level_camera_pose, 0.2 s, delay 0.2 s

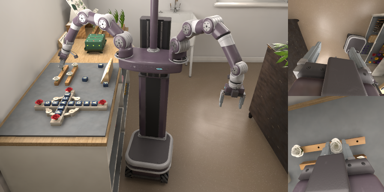R -655 846 1730, -41 91 0, 0 0 100, 38. L 482 771 1088, 0 100 0, -98 0 18, 94. Base. Camera 932, 0 55 84, 100 0 0
R336712683459591500500500600038 L620693522500600500402500518094 B500500500

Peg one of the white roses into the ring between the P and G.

R337700673459591500500500600038 L621693522
